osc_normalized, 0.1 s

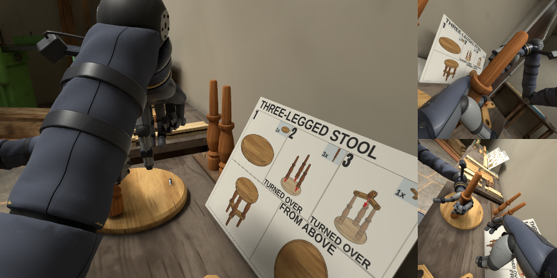R 404 -205 242, 0 0 -100, 50 87 0, 60, tips 15 9 124, 24 84 126, 6 84 125, -10 40 66, -22 39 60. L 332 -92 162, -49 -86 -11, -85 51 -16, 50, tips 12 32 110, 20 -35 73, 6 -31 77, -8 -25 78, -19 -32 99. Base. Camera 260 -635 437, 47 80 -37, 86 -51 -2

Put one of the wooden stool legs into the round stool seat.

[0.000, 0.000, 0.000, 0.000, 0.000, 0.000, -0.26, 0.000, 0.000, 0.000, 0.000, 0.000, 0.000, 0.000, 0.000, 0.000, 0.000, 0.000, 0.000, 0.000, 0.000, 0.000, 0.000, 0.000, 0.000, 0.000, 0.000, 0.000, -0.06, 0.000, 0.000, 0.000, 0.000, 0.000, 0.000, 0.000, 0.000, 0.000, 0.000, 0.000, 0.000, 0.000, 0.000, 0.000, 0.000, 0.000, 0.000]
